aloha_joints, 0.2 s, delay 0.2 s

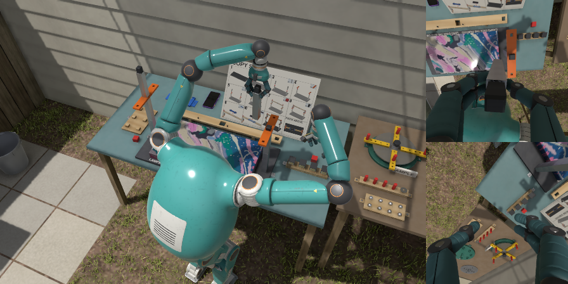R joints 119 98 -62 113 111 -109 -14, 407 -347 1137, 15 -7 -99, 50 87 1, 60, tips 0 -39 145, 12 38 146, -12 38 147. L joints 162 35 -100 60 -39 106 -25, 433 -14 1264, -1 0 -100, 12 -99 0, 24, tips 0 20 145, 12 -21 146, -12 -21 146. Torso joints 425. Base. Camera -631 -640 2346, 50 43 -75, 61 -79 -4
[2.820, 0.619, -1.752, 1.049, -0.673, 1.848, -0.441, 0.19, 0.000, 0.020, 0.145, 0.012, -0.021, 0.146, -0.012, -0.021, 0.146, 2.079, 1.712, -1.079, 1.970, 1.931, -1.900, -0.240, 0.47, 0.000, -0.039, 0.145, 0.012, 0.038, 0.146, -0.012, 0.038, 0.147, 0.425, 0.000, 0.000, 0.000]

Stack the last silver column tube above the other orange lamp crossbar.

[2.826, 0.489, -1.749, 1.015, -0.648, 1.777, -0.250, 0.07, 0.000, -0.004, 0.134, 0.012, 0.001, 0.137, -0.012, -0.001, 0.138, 2.079, 1.712, -1.079, 1.971, 1.932, -1.899, -0.240, 0.48, 0.000, -0.039, 0.145, 0.012, 0.038, 0.146, -0.012, 0.038, 0.147, 0.425, 0.000, 0.000, 0.000]
